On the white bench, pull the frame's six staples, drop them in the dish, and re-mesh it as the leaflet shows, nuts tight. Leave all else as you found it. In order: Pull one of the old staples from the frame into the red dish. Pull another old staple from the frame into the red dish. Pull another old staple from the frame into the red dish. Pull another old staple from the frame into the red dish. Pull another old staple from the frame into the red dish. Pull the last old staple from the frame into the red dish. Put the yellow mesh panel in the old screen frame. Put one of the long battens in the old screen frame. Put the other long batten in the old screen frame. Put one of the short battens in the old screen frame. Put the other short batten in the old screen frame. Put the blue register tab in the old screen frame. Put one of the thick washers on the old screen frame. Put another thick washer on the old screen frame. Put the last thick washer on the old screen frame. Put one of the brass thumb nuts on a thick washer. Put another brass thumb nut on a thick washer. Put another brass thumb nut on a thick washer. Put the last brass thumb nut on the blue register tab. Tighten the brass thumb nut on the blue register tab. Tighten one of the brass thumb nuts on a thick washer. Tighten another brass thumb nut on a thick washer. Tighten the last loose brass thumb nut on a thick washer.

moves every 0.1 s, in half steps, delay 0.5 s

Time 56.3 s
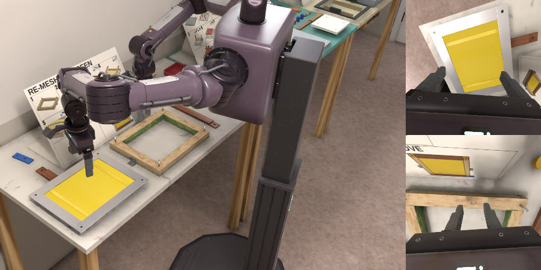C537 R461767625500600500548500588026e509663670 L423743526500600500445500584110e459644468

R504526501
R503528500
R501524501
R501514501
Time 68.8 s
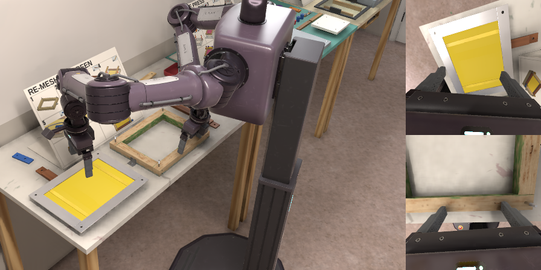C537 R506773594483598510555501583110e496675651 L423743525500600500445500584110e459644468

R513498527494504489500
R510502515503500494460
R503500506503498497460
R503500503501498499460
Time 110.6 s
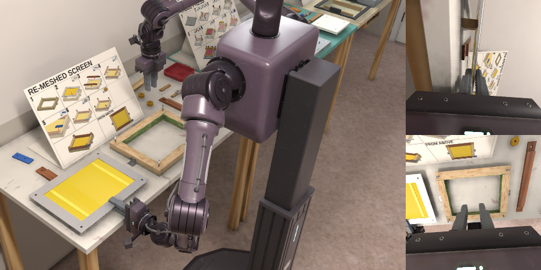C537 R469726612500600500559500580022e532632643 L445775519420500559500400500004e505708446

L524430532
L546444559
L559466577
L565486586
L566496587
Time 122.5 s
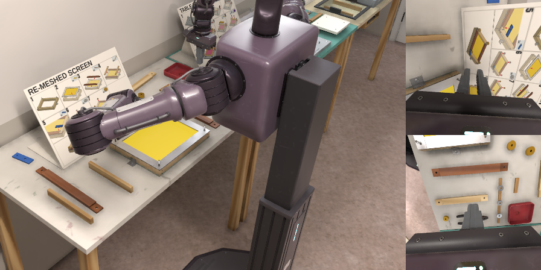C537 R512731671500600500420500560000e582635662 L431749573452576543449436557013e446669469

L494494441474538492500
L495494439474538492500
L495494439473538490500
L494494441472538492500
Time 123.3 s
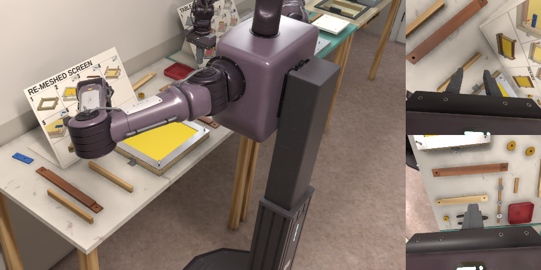C537 R512731671500600500420500560000e582635662 L428747547486596526490473596040e450661458

L498496470487518496500
hold
hold
hold
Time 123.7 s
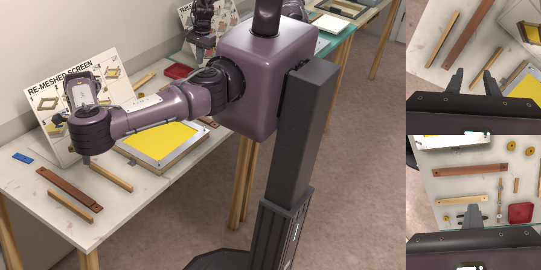C537 R512731671500600500420500560000e582635662 L426746533497600508518493598040e449659460

hold
hold
L503500500
hold
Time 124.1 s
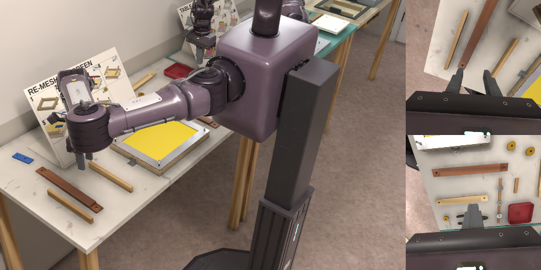C537 R512731671500600500420500560000e582635662 L426745528500600500529500596040e448659461

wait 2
B503500504
B511500515
B522499530
B531500544
B537500551
B538500553
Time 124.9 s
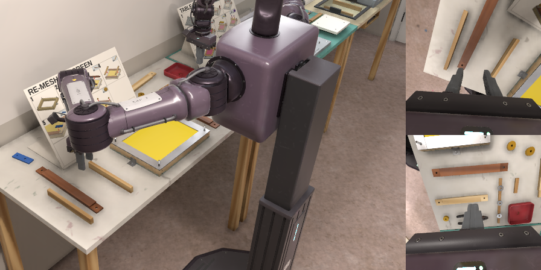C537 R512731671500600500420500560000e581635662 L426745528500600500528500596040e448659461

B535500549
B528500540
B518500526
B507500511
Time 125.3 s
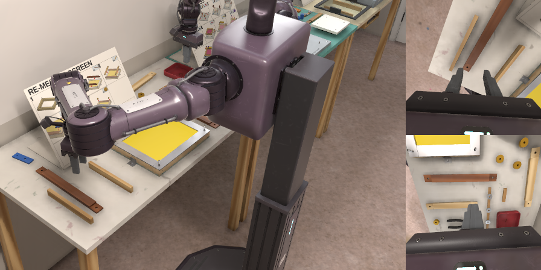C537 R490731672499600500414499551000e554635671 L419745521500600500518500598040e447659456

hold
hold
hold
hold
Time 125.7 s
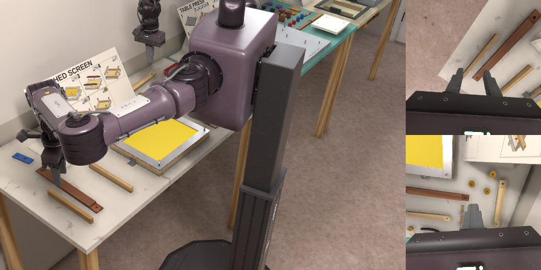C537 R459731669500600500408500538000e528635677 L409746509501600500504500600040e449659448

hold
hold
hold
hold
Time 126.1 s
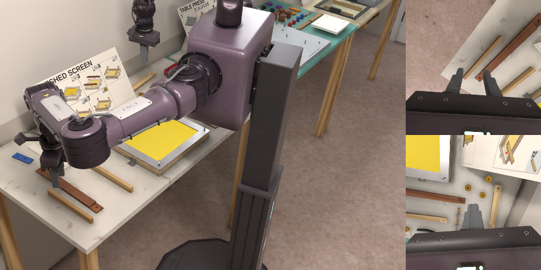C537 R459730668499600500407499538000e527635677 L410745508500600500503500600040e449659449

hold
R517520500500528500540
R533540498500556500540
R541548498500566500540e524544515
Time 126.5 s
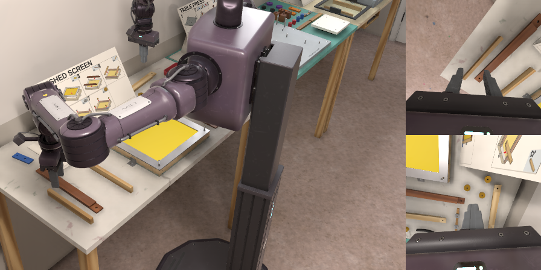C537 R457731668500600500407500538000e527635677 L409746509500600500503500600040e448659449

R542548500500568500540
R542550500500570500529
R541548498500570500500
R544548498500570500500e527538507
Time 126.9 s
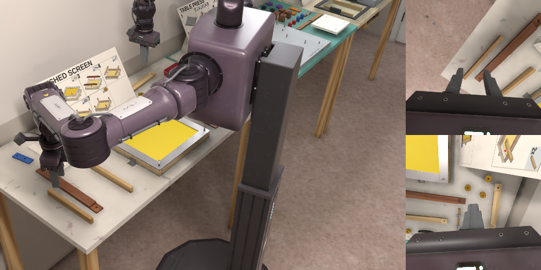C537 R460734668500600500414500551000e529638678 L409745508500600500503500600040e448659449

R545548497501570501500
R547546498501570501500
R548542499499568501500e534532502
R549538498499568501500
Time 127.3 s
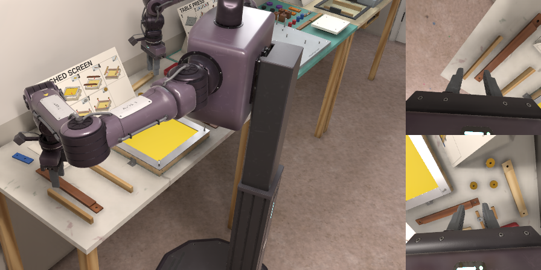C537 R469745668500600500452500588042e536646681 L410745509500600500503500600040e448659449

R549534498500570500500
R547528498500566500500
R541522498500556500500
R527512498500532500500
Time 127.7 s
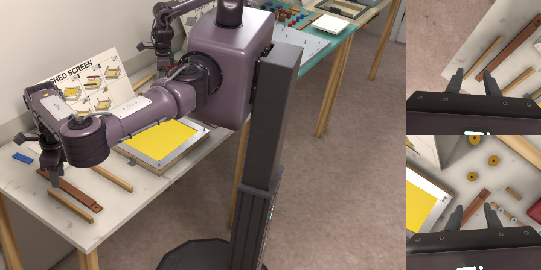C537 R478756667500600500504500600042e544654681 L409745509500600500503500600040e448659449

R510504498500510500500
hold
hold
R500520497
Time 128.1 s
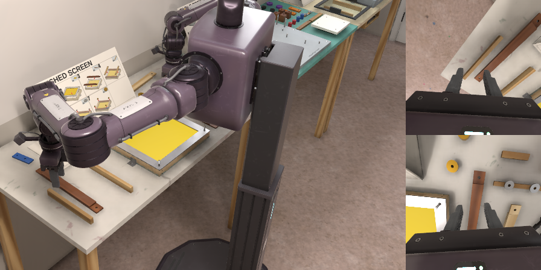C537 R489763667500600500553500585042e553657681 L410745509500600500503500600040e448659449

R500544497
R501556499
R500556500
R501548499
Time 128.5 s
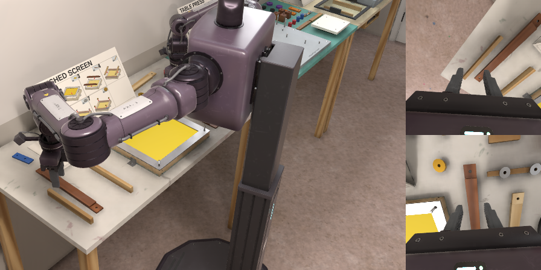C537 R491764667500600500561500579042e554657681 L409745509500600500503500600040e448659449

R501536499
R501520499
hold
hold
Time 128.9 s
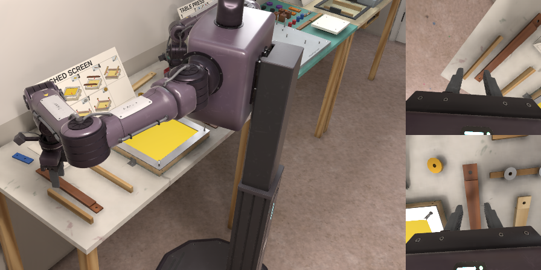C537 R491774667500600500561500580042e547660681 L409745509500600500503500600040e448659449

R501498499501500501460
R501498499500500500460
R503500500500500500460
R500500500500500500463
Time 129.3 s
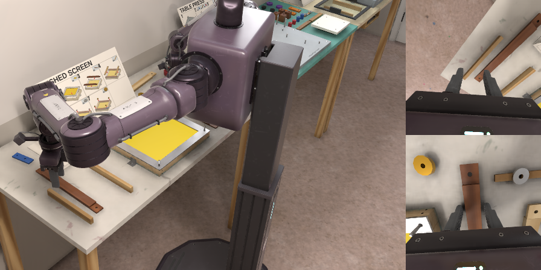C537 R490781667500600500560500580042e545662681 L409745509500600500503500600040e448659449

hold
hold
hold
hold
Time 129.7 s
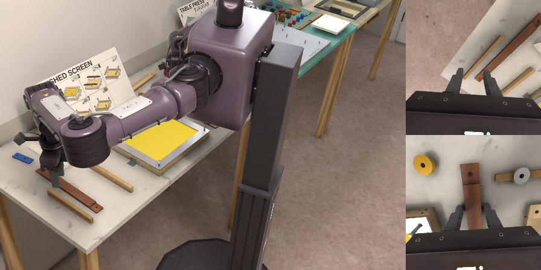C537 R491781667500600500560500580031e545662681 L410745509500600500503500600040e448659449

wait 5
R501466499
R503434497
R506418489500504500500
R510420473500512500500
R515446450501536499500
R519474429500558497500
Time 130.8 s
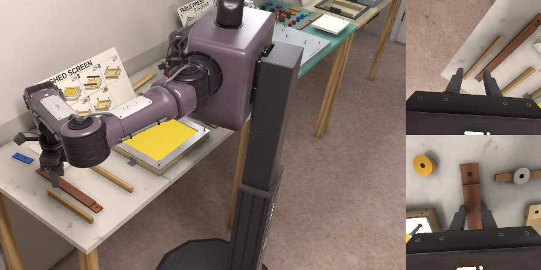C537 R491781667500600500560500580029e546661681 L409745509500600500503500600040e448659449

R520490413499568499500
R522498406500568500500
R524500406500568500500
R526498405499570499500
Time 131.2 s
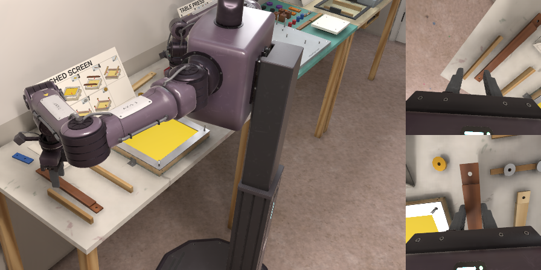C537 R491764663499600500567500574029e554658681 L410745509500600500503500600040e448659449

R526500402499570499500e432514501
R524502401500568500500e417518497
R524504404499570501500e414526488
R524506409497568500500e409532478
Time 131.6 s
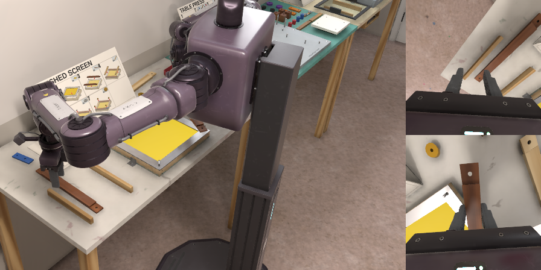C537 R496762644500600501595500532029e549660681 L409745509500600500503500600040e448659449

R522506423499560499500
R516506440499548499500
R510504467500528500500
hold
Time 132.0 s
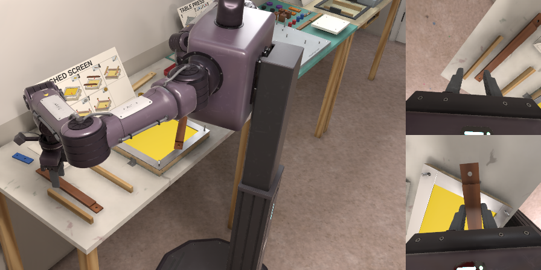C537 R501762622500600501598500480029e532664680 L409745509500600500503500600040e448659449

R503500500
hold
R503500500
R513502493
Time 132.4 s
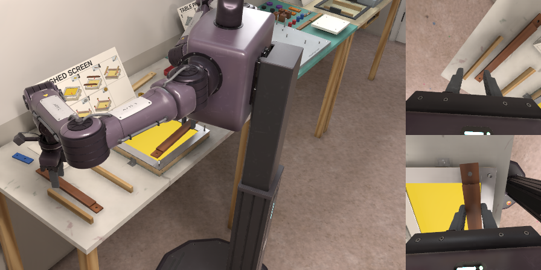C537 R504764607501600500582499442029e517671675 L409746508500600500503500600040e448659449

R524506487499502501500
R525506486
R524506487
R514504491
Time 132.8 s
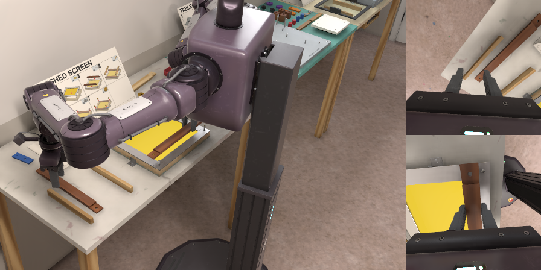C537 R505764606501600500581500441029e517671675 L409745508500600500503500600040e448659449

R506504497
R501506501
R501506501
R503504500
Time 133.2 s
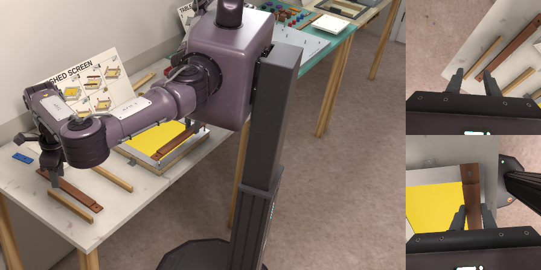C537 R509765604500600500580500440029e516674674 L409745508500600500503500600040e448659449

R503502500500498500500
R503502500500500500500
R501504501
R503506500
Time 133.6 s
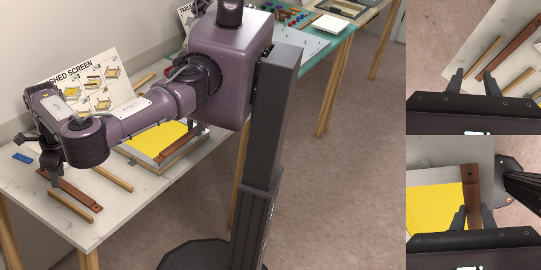C537 R510767603500600500580500440029e517675674 L409746508500600500503500600040e448659449

R504510499
R504520499
R503526500
R503518500
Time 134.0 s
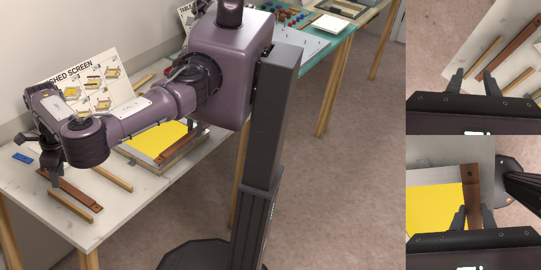C537 R510768603500600500580500440029e517676674 L409745508500600500503500600040e448659449

hold
hold
R503500500500500500513
hold
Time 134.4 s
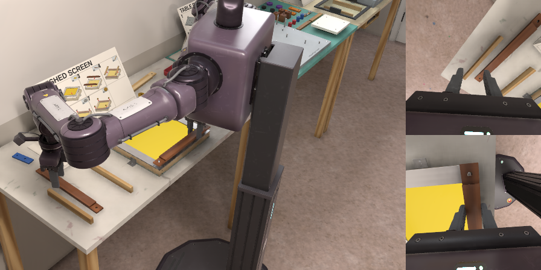C537 R510771603500600500580500440029e517678673 L409745508500600500503500600040e448659449

hold
hold
hold
hold
hold
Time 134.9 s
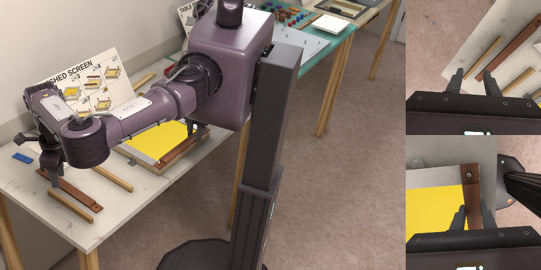C537 R510773603500600500580500441029e517678673 L409746508500600500503500600040e448659449

hold
hold
hold
L504500501500496500503
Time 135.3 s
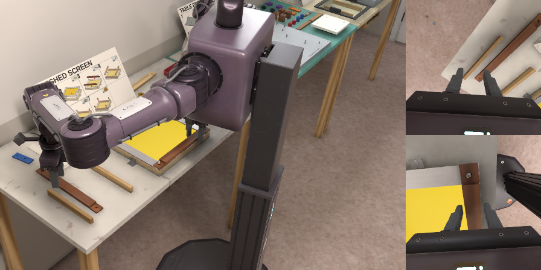C537 R510773603500600500580500440042e517678673 L409745508500600500503500600040e448659449

L507506507500472500500
R503494500 L510514513500448500500
R503468500 L512518517500436500500
R500442506e494466509 L512518517500434500500
R498442540500496500500e543444528 L512518517500436500500
R492458576500492500500 L513520518500436500500
R491474598500488500500 L517520520499434501500
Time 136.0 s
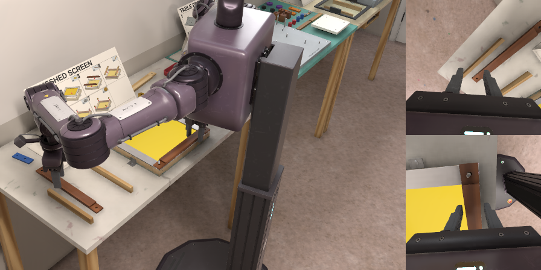C537 R510772603500600500580500440042e517678673 L410747510500600500483500598040e448660450

R493484605500486500500 L516518521499434501500
R503486606500488500500 L514518520500436500500
R513484605500486500500 L510518515501436501500
R527480602501486501500 L511516514501434501500
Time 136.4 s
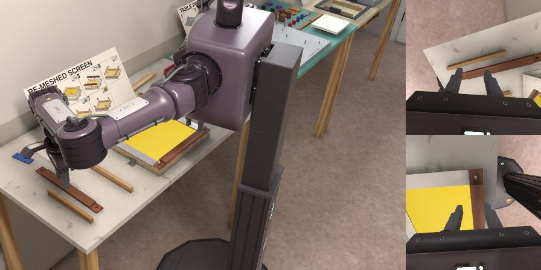C537 R509761611500600500582500443042e528667679 L412752513501600500437500578043e446662452

R539476597501488501500 L511514514500434500500e489506514
R549474593500488500500 L511514514500436500500
R556472588501488499500e598500442 L510514515500436500500
R560472584503490500500e584492442 L511514514500434500500
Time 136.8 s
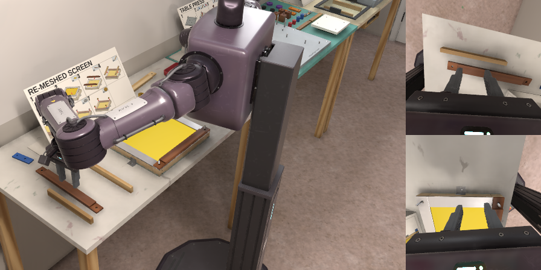C537 R509757635500600499588499452042e560659679 L415757518500600500407500538043e444665454

R562472580500490500500e563468447 L510512513500434500500e494504506
R567472580500488500500e545450457 L510512513500436500500e493512510
R563472578501488499500e532454464 L510510513500436500500
R552474564501490499500 L510508513500434500500
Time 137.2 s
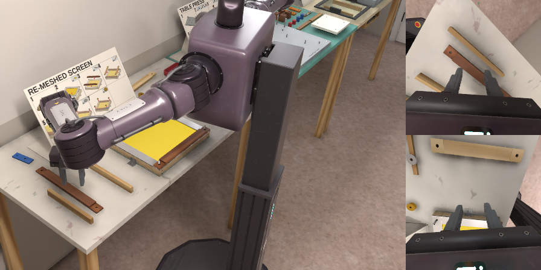C537 R519752656500600499592500460042e587657667 L418760521500600500401500488043e443667457

R539482546500492500500 L509508511500440500500
R520490525 L504506507500464500500
R507496507
hold
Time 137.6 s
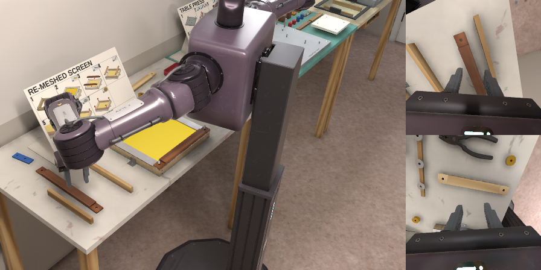C537 R533745674500600499595500468042e599648656 L420763525500600500419500441043e441670459

hold
L503498497
L503502497
L503522497
